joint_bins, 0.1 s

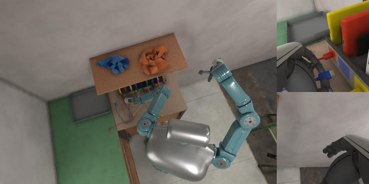R joints 136 6 -80 61 -90 102 -125, 472 -22 654, 0 0 -100, 100 0 0, 96, tips 15 -12 123, 21 106 124, 4 106 125. L joints 82 -7 144 104 43 -17 -73, 287 537 26, 36 31 -88, 60 -80 -4, 3, tips 18 -34 106, 19 -60 108, 6 -45 63. Torso joints 407. Base. Camera -89 114 1653, 27 21 -94, 39 -92 -9

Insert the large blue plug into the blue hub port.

128 128 128 128 128 128 128 255 128 128 128 128 128 128 128 128 128 128 129 128 125 135 130 120 0 128 128 128 128 128 128 128 128 128 128 128 128 128
